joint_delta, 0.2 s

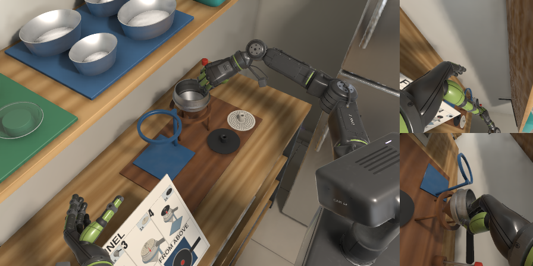R joints 72 72 -62 69 120 -59 -85, 570 -478 198, 49 -6 -87, 44 88 19, 0, tips 17 40 123, 21 52 125, 5 52 125, -12 56 121, -28 50 109. L joints 46 48 -19 117 -109 52 -61, 528 138 385, 25 -96 11, -88 -18 43, 96, tips 15 12 123, 21 -106 124, 4 -106 125, -13 -107 122, -28 -104 102. Torso joints 424. Base. Camera 171 392 1060, 28 -59 -76, -89 -46 3

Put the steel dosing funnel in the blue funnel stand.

R499503501506501503503500t502527487i498482491m500491495r500498499l500501500 B500500500
